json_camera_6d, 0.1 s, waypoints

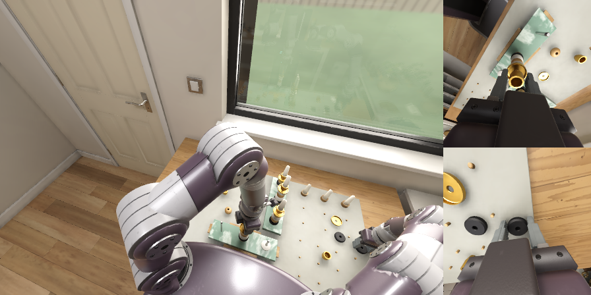R 615 435 792, 0 68 74, 94 25 -23, 43. L 94 298 691, 0 68 73, -18 -72 67, 39. Base. Camera 902, 0 -68 -74
{"right": {"position": [0.615, 0.435, 0.792], "rotation": [0.338, -0.691, 0.639, 0.941, 0.251, -0.226], "gripper": 0.043}, "left": {"position": [0.094, 0.298, 0.691], "rotation": [-0.984, 0.128, -0.123, -0.178, -0.722, 0.669], "gripper": 0.039}, "base": [0.000, 0.000, 0.000]}

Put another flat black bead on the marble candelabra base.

{"right": {"position": [0.615, 0.435, 0.793], "rotation": [0.337, -0.694, 0.636, 0.941, 0.252, -0.224], "gripper": 0.033}, "left": {"position": [0.094, 0.299, 0.691], "rotation": [-0.946, 0.238, -0.222, -0.325, -0.697, 0.639], "gripper": 0.039}, "base": [0.001, 0.000, 0.000]}
